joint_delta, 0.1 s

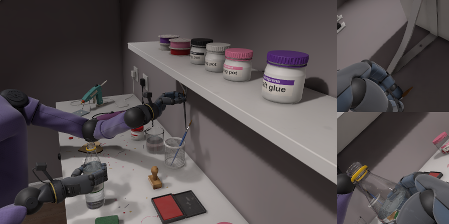R joints 63 10 -63 95 -155 21 -67, 548 161 123, -13 99 -4, 99 13 1, 37, tips 17 15 105, 26 68 106, 7 68 106. L joints 70 32 -29 80 -42 -86 149, 703 498 265, 88 47 5, 47 -88 -4, 2, tips 17 -31 106, 26 -48 106, 7 -48 106. Torso joints 219. Camera 1053 -447 622, -36 85 -38, 92 40 1

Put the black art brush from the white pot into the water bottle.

R499499500499499499500485t502524495i500482496m500491499 L501514513562545482447499t500495499i500503499m500501500
